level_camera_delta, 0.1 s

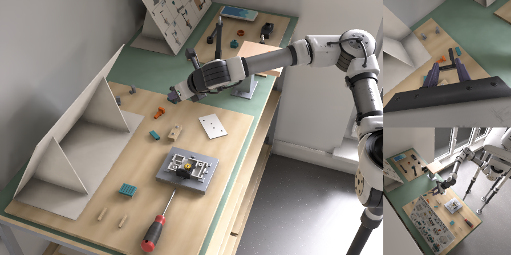R -46 869 1046, -47 71 53, 75 1 66, 39. Base. Camera 1841, 0 70 72, 100 0 0

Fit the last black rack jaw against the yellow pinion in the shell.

R500488503500479500463
